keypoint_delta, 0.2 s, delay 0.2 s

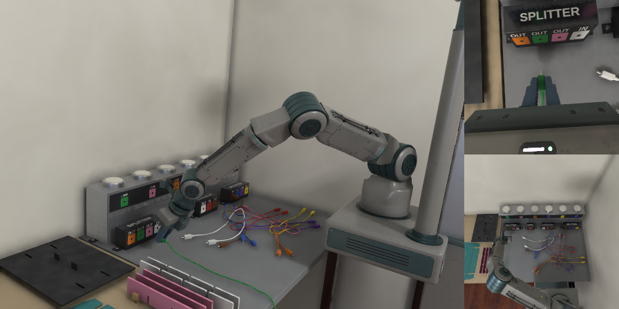R -174 517 1087, -42 87 27, 55 1 83, 12. Camera 573, 2 22 98, 100 -8 0

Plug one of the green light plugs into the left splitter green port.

R493513503505500510492500490
